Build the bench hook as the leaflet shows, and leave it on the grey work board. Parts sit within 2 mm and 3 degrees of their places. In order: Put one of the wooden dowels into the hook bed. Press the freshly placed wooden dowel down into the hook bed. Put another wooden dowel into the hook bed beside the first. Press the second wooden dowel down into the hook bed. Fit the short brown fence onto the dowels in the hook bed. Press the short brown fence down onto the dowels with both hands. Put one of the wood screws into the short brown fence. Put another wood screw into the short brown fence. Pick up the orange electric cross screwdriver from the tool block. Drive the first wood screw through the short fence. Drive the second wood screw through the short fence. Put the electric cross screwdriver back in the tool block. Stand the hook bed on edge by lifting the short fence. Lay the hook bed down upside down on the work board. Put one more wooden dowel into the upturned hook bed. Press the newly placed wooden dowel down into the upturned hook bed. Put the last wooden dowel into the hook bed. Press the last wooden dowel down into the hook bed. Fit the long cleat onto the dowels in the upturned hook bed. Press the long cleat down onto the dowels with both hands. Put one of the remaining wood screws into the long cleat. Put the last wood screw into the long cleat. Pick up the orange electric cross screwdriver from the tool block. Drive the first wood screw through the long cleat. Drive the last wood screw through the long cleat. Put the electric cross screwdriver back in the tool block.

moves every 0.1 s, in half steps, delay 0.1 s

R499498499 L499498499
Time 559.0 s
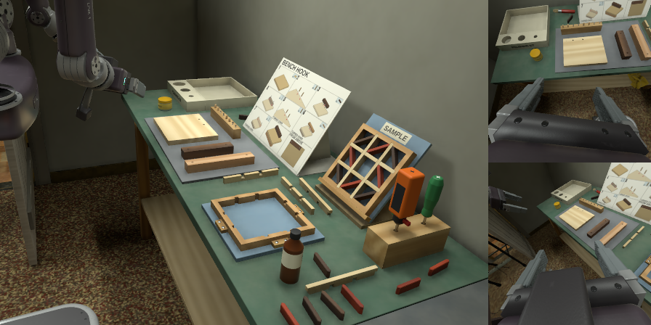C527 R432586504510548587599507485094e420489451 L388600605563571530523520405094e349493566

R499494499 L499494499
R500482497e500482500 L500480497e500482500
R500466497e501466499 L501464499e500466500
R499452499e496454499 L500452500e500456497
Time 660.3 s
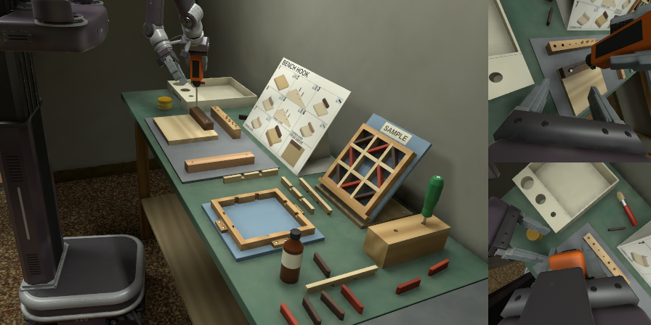C527 R464610648505587549600500491046e431504590 L449625657553572455485455412075e417514682

hold
R496502496
hold
hold
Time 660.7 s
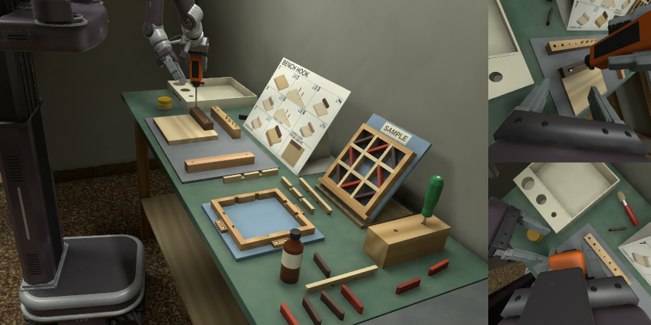C527 R464610648505587549600500491046e431504590 L449624657553572455485455412075e417514682

hold
hold
hold
hold
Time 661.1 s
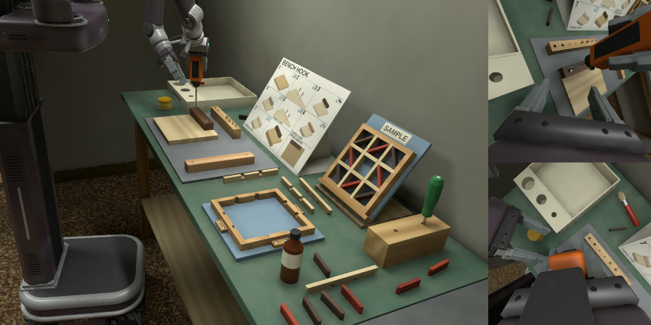C527 R464610648504587549600501491046e431504590 L449624657553572455485455412075e417514682

hold
R496496496
R496488496
R496474494
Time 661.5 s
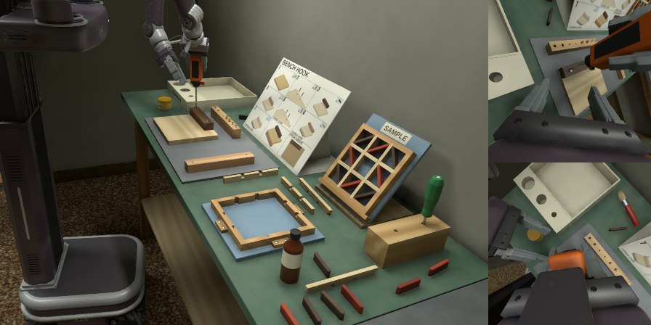C527 R464610648504587549600500491046e431504589 L449624657553572455485455412075e417514682

R496466494
R495470493
R496480494
R497490496
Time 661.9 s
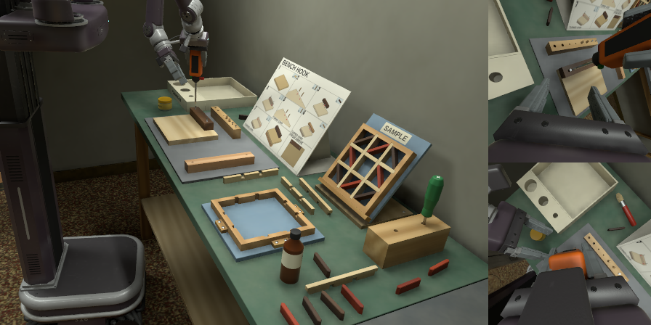C527 R463604648504587549600501490046e430499589 L449624657553572455485455412075e417514682

hold
hold
hold
hold
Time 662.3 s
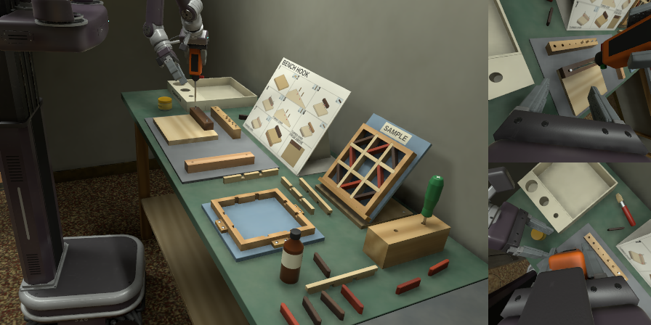C527 R463604648504587549600501491046e430498588 L449624657553572455485455412075e417514682

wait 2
R500498496
R502500492
R503504490501498498500e507506499
R503508490e509508500
